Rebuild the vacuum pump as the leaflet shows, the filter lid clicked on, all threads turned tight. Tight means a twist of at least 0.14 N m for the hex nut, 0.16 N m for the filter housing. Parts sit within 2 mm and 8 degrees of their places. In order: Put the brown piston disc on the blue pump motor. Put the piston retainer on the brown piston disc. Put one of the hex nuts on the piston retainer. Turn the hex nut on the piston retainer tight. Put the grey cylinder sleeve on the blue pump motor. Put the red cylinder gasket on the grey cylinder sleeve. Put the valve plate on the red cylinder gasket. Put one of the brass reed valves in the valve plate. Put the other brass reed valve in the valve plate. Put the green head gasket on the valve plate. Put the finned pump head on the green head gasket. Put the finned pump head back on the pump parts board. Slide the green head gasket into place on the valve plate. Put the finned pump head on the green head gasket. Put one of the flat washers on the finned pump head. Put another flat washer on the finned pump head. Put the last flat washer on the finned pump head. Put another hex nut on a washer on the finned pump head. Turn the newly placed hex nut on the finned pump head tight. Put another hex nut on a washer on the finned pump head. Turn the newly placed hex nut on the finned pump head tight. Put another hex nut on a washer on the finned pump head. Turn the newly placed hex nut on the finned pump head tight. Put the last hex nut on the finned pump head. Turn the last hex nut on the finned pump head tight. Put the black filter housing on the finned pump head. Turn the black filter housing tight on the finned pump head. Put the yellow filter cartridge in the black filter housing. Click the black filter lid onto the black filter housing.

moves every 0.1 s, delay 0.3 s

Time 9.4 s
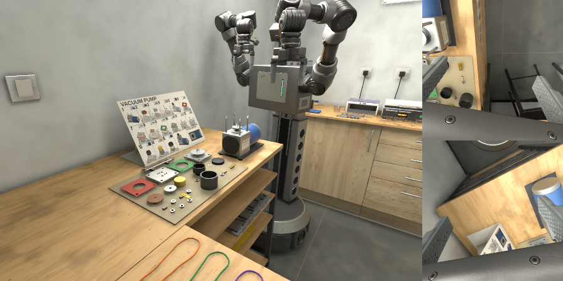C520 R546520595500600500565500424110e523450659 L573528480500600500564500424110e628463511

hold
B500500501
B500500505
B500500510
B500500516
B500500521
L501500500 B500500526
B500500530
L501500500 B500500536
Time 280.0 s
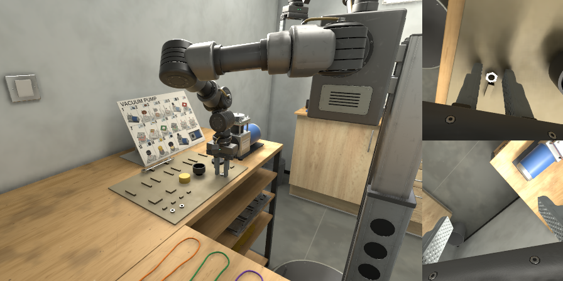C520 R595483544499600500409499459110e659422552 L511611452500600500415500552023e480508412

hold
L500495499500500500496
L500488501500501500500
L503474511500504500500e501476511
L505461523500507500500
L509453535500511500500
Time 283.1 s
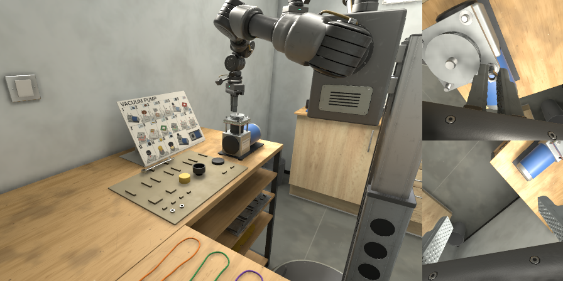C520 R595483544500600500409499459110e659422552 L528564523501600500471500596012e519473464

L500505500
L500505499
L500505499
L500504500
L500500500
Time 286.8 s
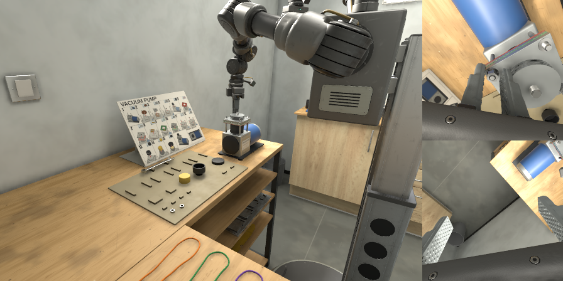C520 R595483544499600500409499459110e659422552 L530567523500600500520500402016e522471466

L497499502500434500500
L496500502500434500500
L495500501500433500500e496510500
L496500500500433500500e499502500
L497500499500433500500e499497498
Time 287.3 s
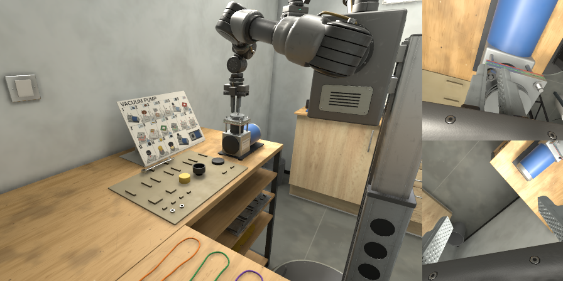C520 R595483544499600500409499459110e659422552 L530566525500600500595500468015e520478466

L497500498500434500500e498499498
L497500497500433500500e496500497
L497500497500434500500e496500497
L498500496500433500500e497497497
L499500496500433500500e497498497
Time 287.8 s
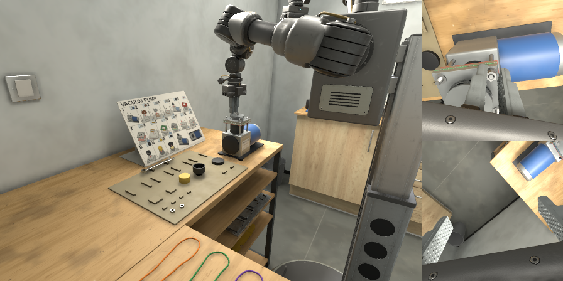C520 R595483544499600500409499459110e659422552 L528566524500600500570500571015e519479466

L500501496500447500500e497498497
L502505498500471500500
L502506499
hold
hold
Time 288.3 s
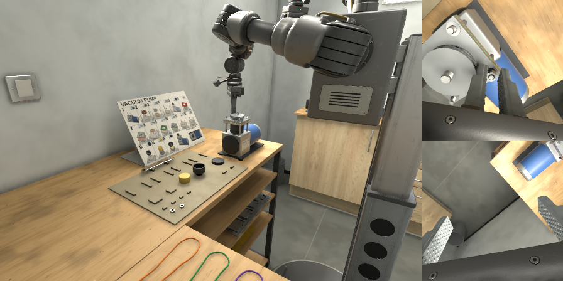C520 R595483544499600500409499459110e659422552 L527567523500600500486500599015e517478465

hold
hold
L500500500500500500493
hold
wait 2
L500500500500514500500
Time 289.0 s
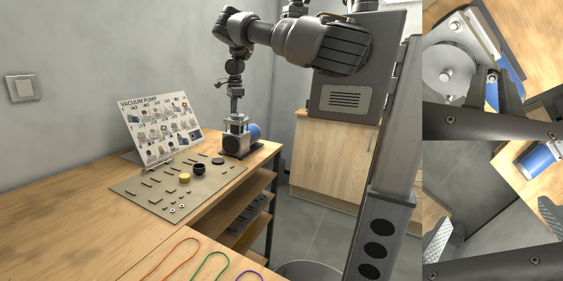C520 R595483544499600500409499459110e659422552 L528568523500600500484500599015e517479465

L500500501500537500496
L501500502500557500500
L501500502500565500500
L502500502500567500500
L502500502500567500500e509489502
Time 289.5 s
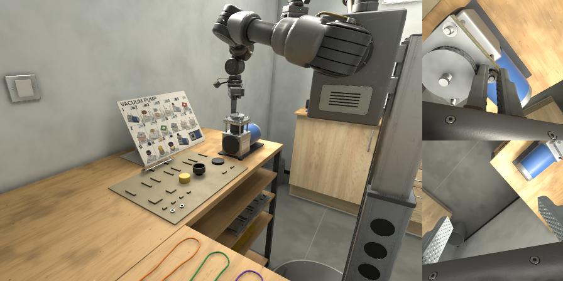C520 R595483544499600500409499459110e659422552 L528568523500600500515500599012e519476465

L502500501500566500500e505495502
L503500501500566500500e503498501
L503500500500567500500e501499500
L503500499500567500500e500500500
L503500499500566500500e500500500
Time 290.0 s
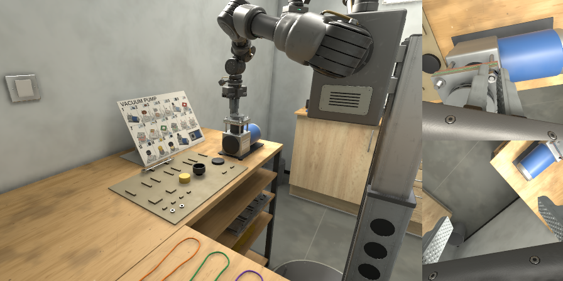C520 R595483544499600500409499459110e659422552 L529568524500600500595500530012e522472466

L503500498500566500500e500498499
L502500498500567500500e499499499
L502500497500567500500e499498499
L501500498500553500500e498500499
L501500498500529500500
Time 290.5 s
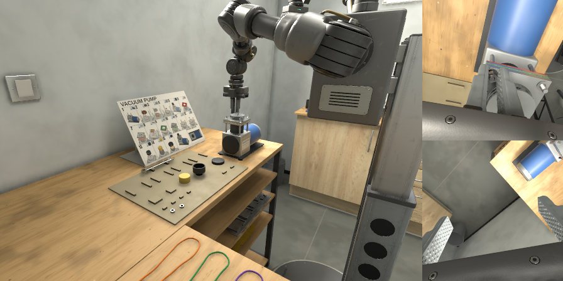C520 R595483544499600500409499459110e659422552 L530568524500600500568500427012e523472466

L500500499500509500510
L500500500500501500503
L501498501500487500500
L501495502500463500500
L500494503500443500500
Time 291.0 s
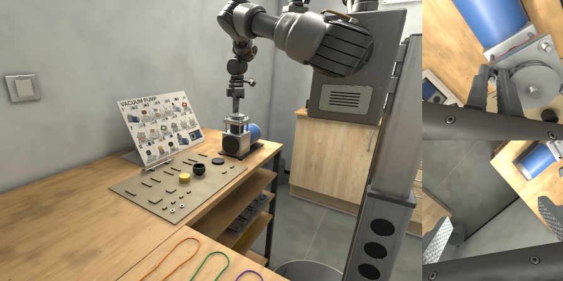C520 R595483544499600500409499459110e659422552 L530568523500600500515500401012e522471466

L498496503500435500500
L497498503500433500500
L496500502500434500500e496512500
L496500501500434500500e497509500
L496500500500433500500e498502499
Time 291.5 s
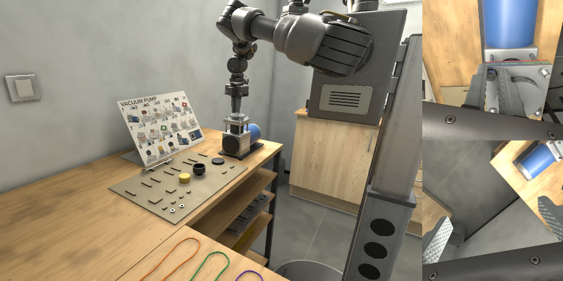C520 R595483544499600500409499459110e659422552 L530566524500600500579500438015e520477466

L496500498500433500500e498498498
L496500498500433500500e498498498
L497500497500433500500e496501497
L497500497500434500500e496500497
L498500496500434500500e497497497
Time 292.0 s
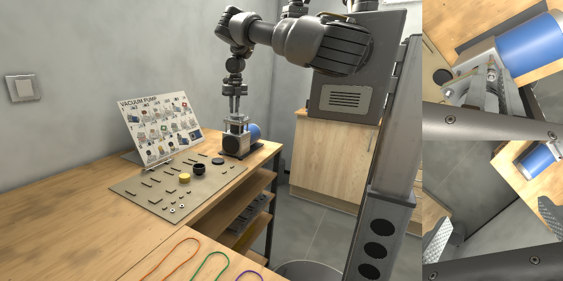C520 R595483544499600500409499459110e659422552 L528566524500600500590500544015e519478466

L499499496500434500500e497497497
L501501496500447500500e497500498
L502505498500470500500
L502506499
L501504500
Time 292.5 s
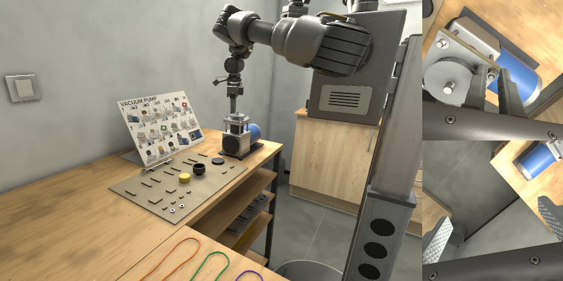C520 R595483544499600500409499459110e659422552 L527566523500600500501500600015e517478465

hold
hold
hold
L500500500500500500493
L500500500
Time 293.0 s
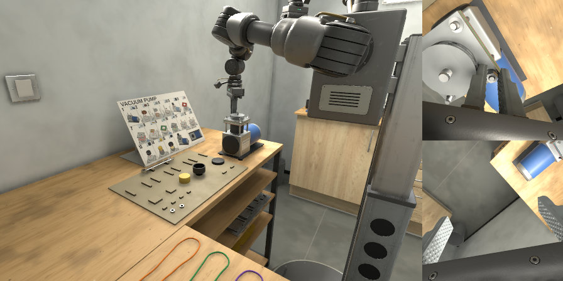C520 R595483544499600500409499459110e659422552 L528568523500600500485500599015e517479465

hold
hold
L500500500500513500500
L500500501500537500496
L501500502500557500500
L501500502500566500500
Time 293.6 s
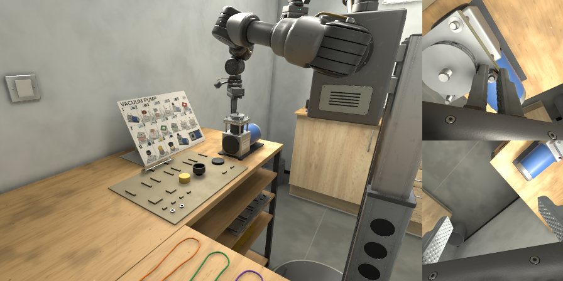C520 R595483544499600500409499459110e659422552 L528568523500600500489500599012e517479465

L502500502500566500500e513482503
L502500502500567500500e510487502
L503500501500567500500e505495501
L503500501500567500500e501501501
L503500500500566500500e501499500
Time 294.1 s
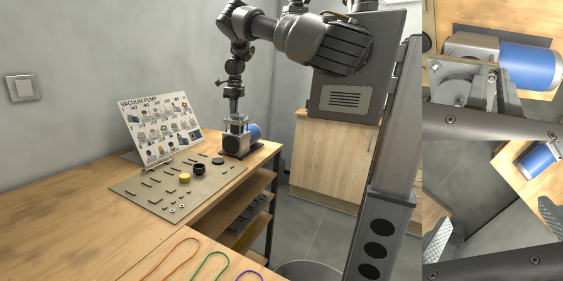C520 R595483544500600500409499459110e659422552 L528568524500600500580500560012e522472466

L503500499500566500500e501498500
L503500499500566500500e500499499
L503500498500566500500e498500499
L502500498500566500500e498499498
L502500497500566500500e499498499
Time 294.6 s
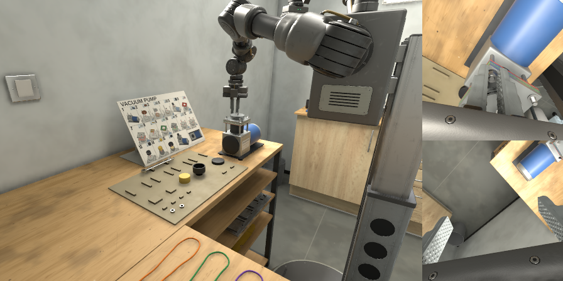C520 R595483544499600500409499459110e659422552 L530568524500600500588500453012e523472467

L501500497500553500500e498501499
L501500498500529500500
L500500499500510500510
L500500499500502500503
L501498501500486500500
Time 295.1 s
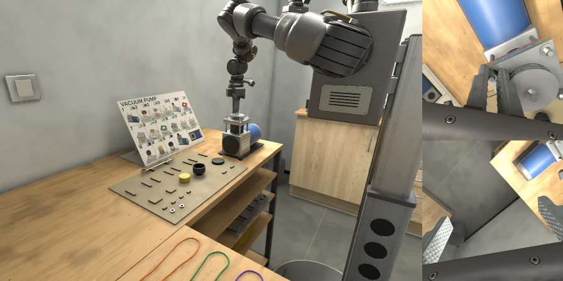C520 R595483544499600500409499459110e659422552 L530568523500600500517500401012e522472466

L501495502500462499500
L501493503500443499500
L500493504500434500500
L499494503500433500500
L497499501500433500500e496511501
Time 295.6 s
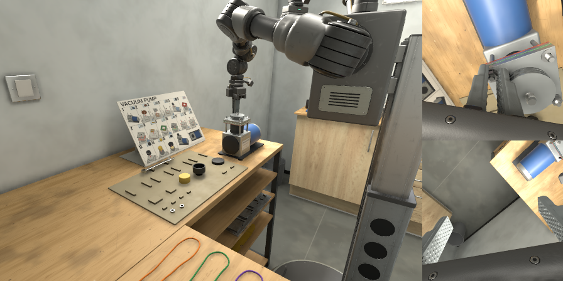C520 R595483544500600500409500459110e659422552 L530568524500600500553500415015e521475466

L495501501500433500500e497507500
L494501501500433500500e499502500
L496501499500433500500e498502499
L497499498500433500500e497498497
L498499497500434500500e497498497
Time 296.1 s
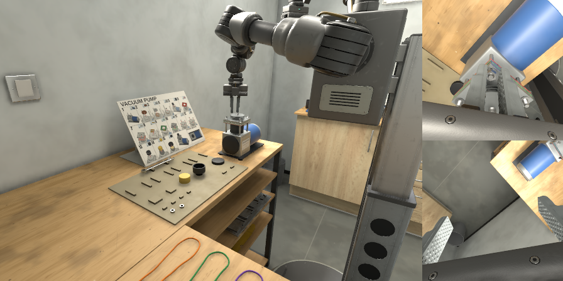C520 R595483544499600500409499459110e659422552 L529566525500600500599500511015e519479466

L498499496500434500500e496500497
L498500496500434500500e496500497
L498500496500433500500e496499497
L499502496500447500500e498499499
L502505498500470500500
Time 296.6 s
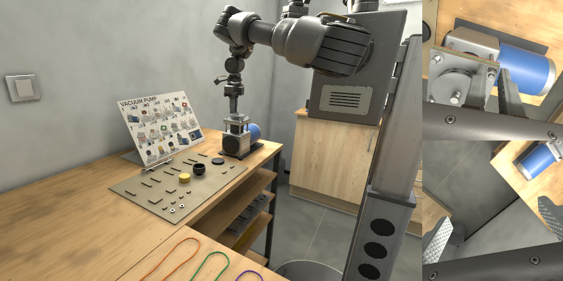C520 R595483544499600500409499459110e659422552 L528566523500600500533500595015e518479465

L503506499
L502504500
hold
hold
hold
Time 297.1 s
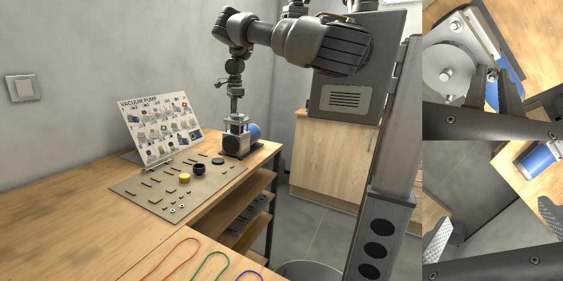C520 R595483544499600500409499459110e659422552 L528568523500600500484500599015e517479465

L500496500
L500493500500503500500
L500494501500519500500
L500498501500538500500
L501500501500549500500
L500499502500548500500
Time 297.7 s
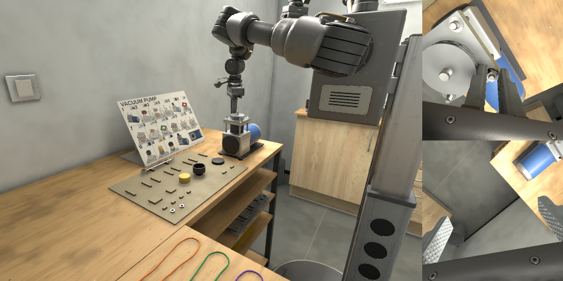C520 R595483544499600500409499459110e659422552 L528566523500600500488500599015e517478465

L501500501500532500500
hold
L500503499
L499506499
hold
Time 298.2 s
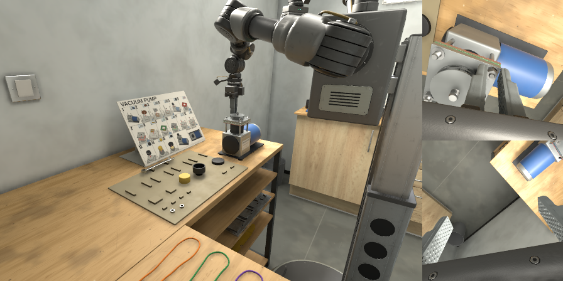C520 R595483544499600500409499459110e659422552 L528566524500600500551500586015e520474465

L500502500
hold
hold
L500500500500500500493
hold
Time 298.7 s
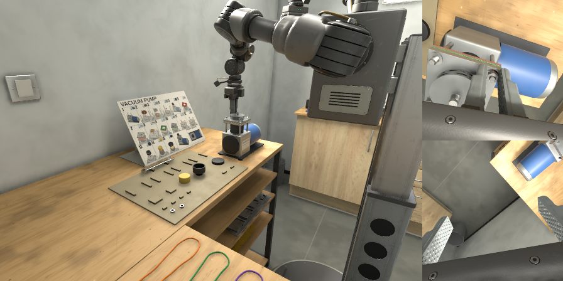C520 R595483544499600500409499459110e659422552 L528568523500600500551500586015e519475465

hold
hold
L500500500500512500500
L501500501500534500500
L502500501500552500500
L502500501500559500500e506493502
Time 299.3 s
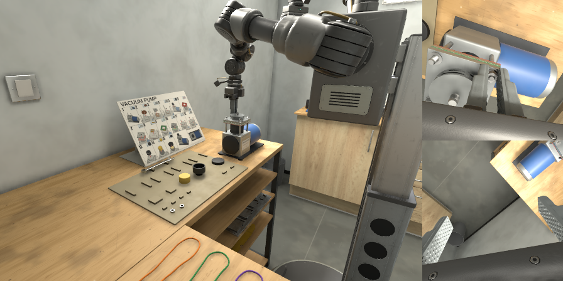C520 R595483544499600500409499459110e659422552 L528568524500600500555500583012e520475466

L503500501500560500500e504496501
L503500500500560500500e501501501
L503500500500561500500e500501500
L503500499500561500500e499502500
L503500499500561500500
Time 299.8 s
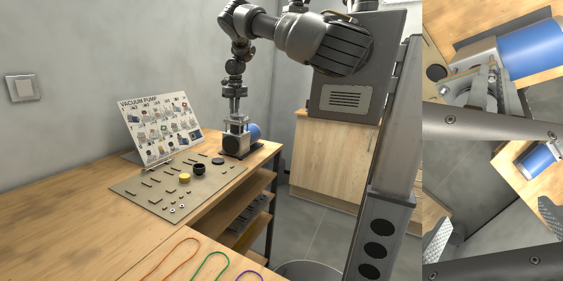C520 R595483544499600500409499459110e659422552 L529568524500600500599500515012e523472466

L503500498500561500500e500497499
L502500498500561500500e499499499
L502500497500560500500e498500499
L501500498500548500500
L501500498500526500500
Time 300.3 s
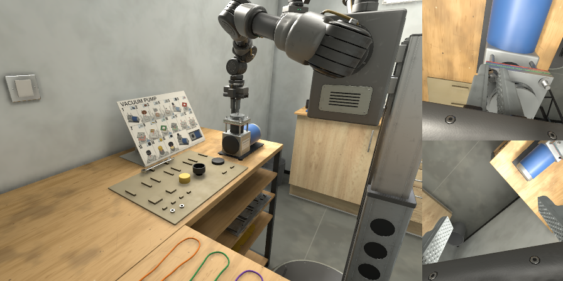C520 R595483544499600500409499459110e659422552 L530568524500600500564500423012e523472466

L501500499500509500510
L501500499500501500503
L500498501500486500500
L501495500500462499500
L500494502500442500500
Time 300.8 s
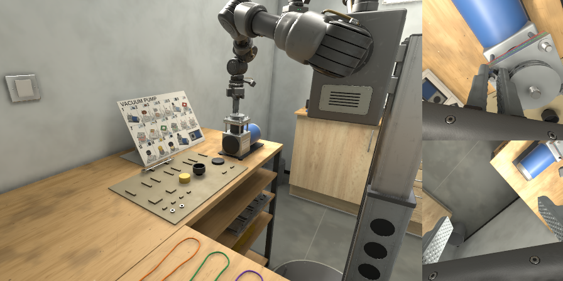C520 R595483544499600500409499459110e659422552 L530568523500600501515501401021e523470466

L499496503500434500500
L497499503500434500500
L496500503500434500500
L495500501500434500500e495513500
L496500499500433500500e498505500
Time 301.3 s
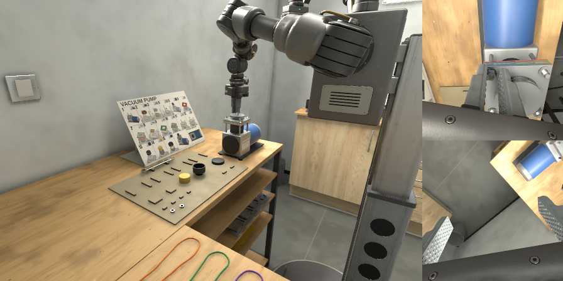C520 R595483544499600500409499459110e659422552 L530566524500600500579500438015e520476466

L496500498500433500500e499499499
L497500498500433500500e498498498
L497500498500434500500e497500498
L497500497500434500500e496500497
L498500496500433500500e497497497
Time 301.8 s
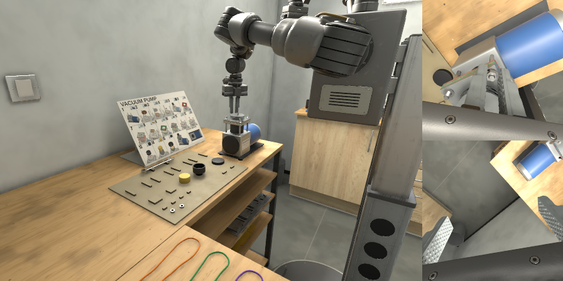C520 R595483544499600500409499459110e659422552 L528566524500600500590500544015e519479466

L499499496500433500500e496498496
L500501496500447500500e498498498
L502505498500471500500e499501499
L502506499
L502504500
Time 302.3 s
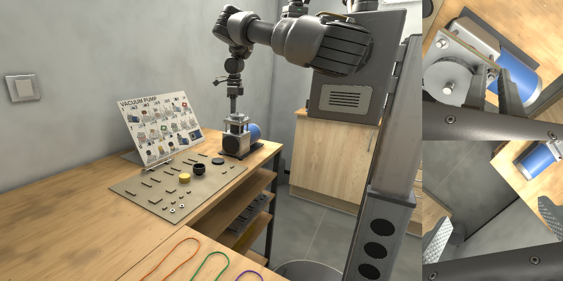C520 R595483544499600500409499459110e659422552 L527566523500600500500500600015e517478465

hold
hold
hold
L500500500500500500493
hold
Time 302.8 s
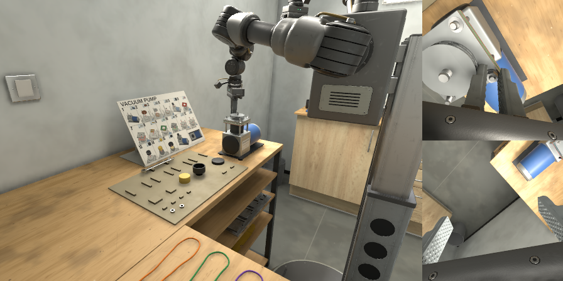C520 R595483544499600500409499459110e659422552 L528568523500600500485500599015e517479465

hold
hold
L500500500500513500500
L500500501500537500500
L500500502500557500500
L501500502500565500500
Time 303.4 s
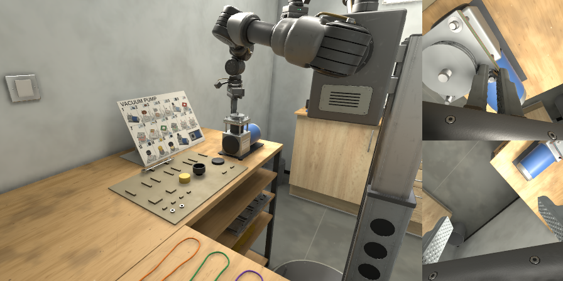C520 R595483544499600500409499459110e659422552 L528568523500600500490500599012e518479465

L502500502500567500500
L502500502500566500500e508490502
L502500501500566500500e505495502
L503500501500567500500e502499501
L503500500500566500500e501499500
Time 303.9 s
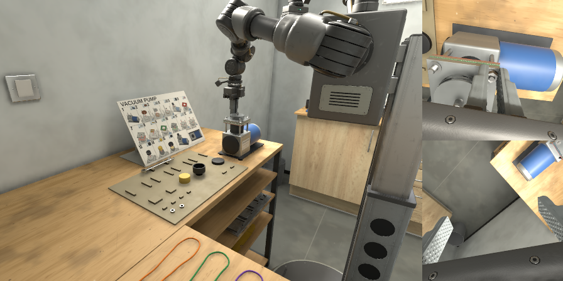C520 R595483544500600500409499459110e659422552 L528568524500600500580500560012e522473466

L503500499500567500500e500499499
L503500499500566500500e500499499
L503500498500567500500e499499499
L503500498500567500500e499499499
L502500497500567500500e498500499
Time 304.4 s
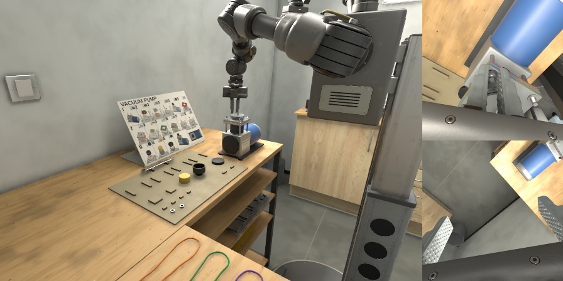C520 R595483544499600500409499459110e659422552 L530568524500600500589500454012e523472466

L502500497500552500500
L501500498500529500500
L501500499500510500510
L501500499500502500503
L501498500500486500500
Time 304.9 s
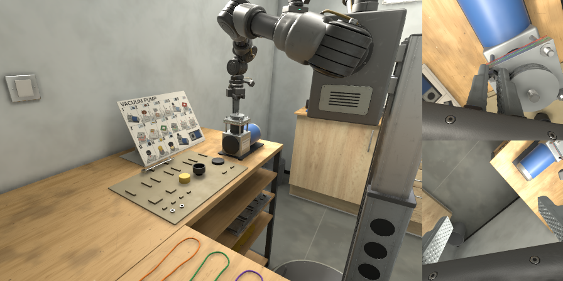C520 R595483544500600500409499459110e659422552 L530568523500600500517500401012e522471466

L501495501499462499500
L500493503500442499500
L499496503500434500500
L497499502500434500500
L496501502500434500500
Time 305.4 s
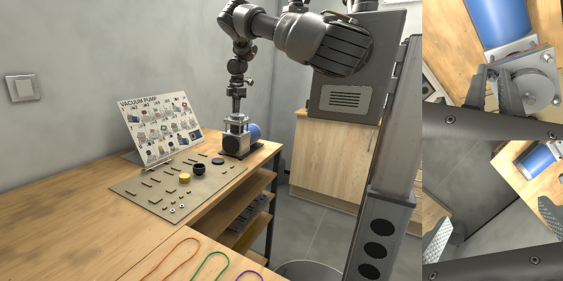C520 R595483544499600500409499459110e659422552 L531567524500600500554500416015e521473466

L495500501500433500500e497510501
L496500500500433500500e499503500
L496500499500434500500e499499499
L497500498500433500500e498498498
L497500497500433500500e497500498
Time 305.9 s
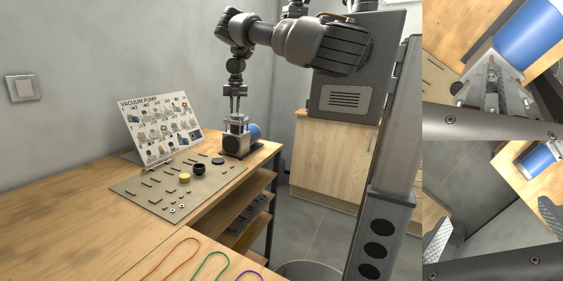C520 R595483544499600500409499459110e659422552 L529567525500600500597500523015e519479466

L497500496500434500500e496500497
L498500496500434500500e496498496
L499499496500434500500e497497497
L500501496500447500500e498499498
L502505498500471500500e499503500
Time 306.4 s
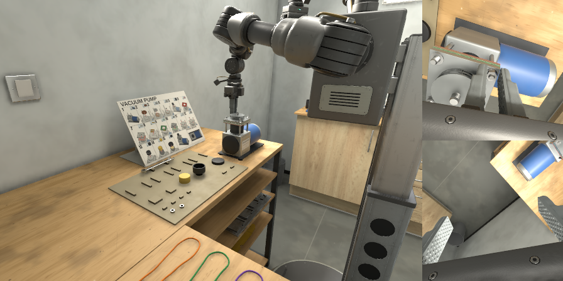C520 R595483544500600500409499459110e659422552 L527567523500600500521500598015e518479465

L502506500e500504501
Le501501501
L500501500
L500500500500500500500
hold
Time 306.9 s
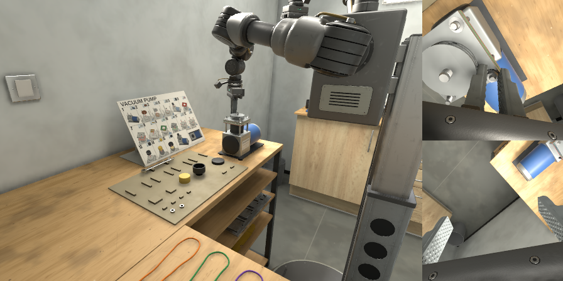C520 R595483544499600500409499459110e659422552 L528568523500600500485500599015e517479465

L500500499500500500493
hold
hold
hold
L500500499500504500500
L500500500500525500500
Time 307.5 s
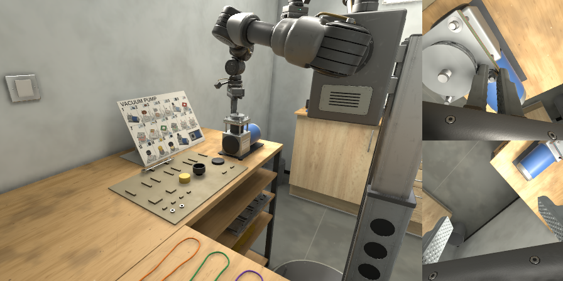C520 R595483544499600500409499459110e659422552 L528568523500600500485500599012e517479465

L500500501500548500500
L501500502500563500500
L501500502500566500500
L502500502500566500500
L502500501500567501500e508491503
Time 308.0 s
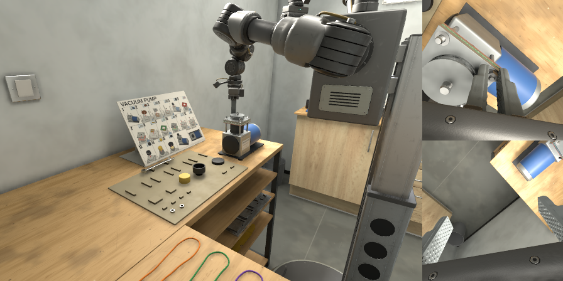C520 R595483544499600500409499459110e659422552 L528568523500600500537500593012e519476465

L503500501500567501500e505496502
L503500500500567500500e502499501
L503500500500566500500e501501501
L503500499500566500500e500500500
L503500498500567500500e500500500
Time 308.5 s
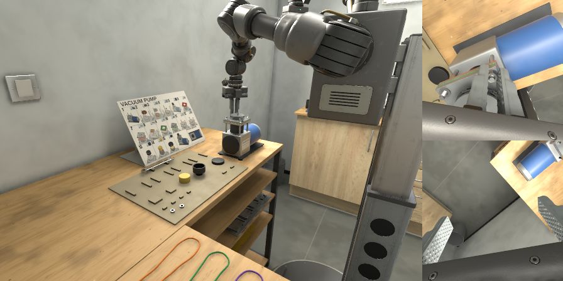C520 R595483544499600500409499459110e659422552 L529568524500600500600500507012e522472466

L503500498500567500500e499499499
L502500497500567500500e499498499
L502500497500562500500e499500500
L501500498499542500500
L501500499499519500510
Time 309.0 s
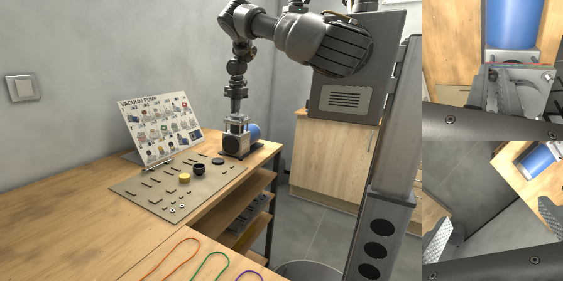C520 R595483544499600500409499459110e659422552 L530568523500600500550500413012e522472466

L501500499500504500503
L501499500500496500500
L501497500500475499500
L501494502500451500500
L499495503500437500500
